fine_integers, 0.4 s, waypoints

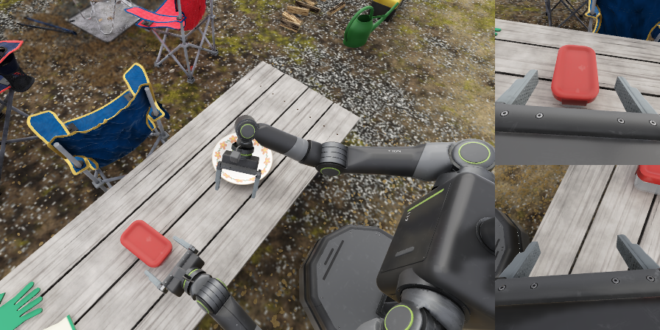R 611 115 642, -24 60 -77, 93 37 0, 110. L 671 401 602, 92 -1 -39, 0 -100 0, 110. Camera 408 404 1455, 24 -42 -88, -83 -56 4
61053,11501,64165,-14109,-20801,-5105,11000,67129,40107,60174,26111,-37,17382,11000

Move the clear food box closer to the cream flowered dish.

61050,11489,61388,-14112,-20796,-5107,11000,67121,40089,57362,26108,-38,17382,11000
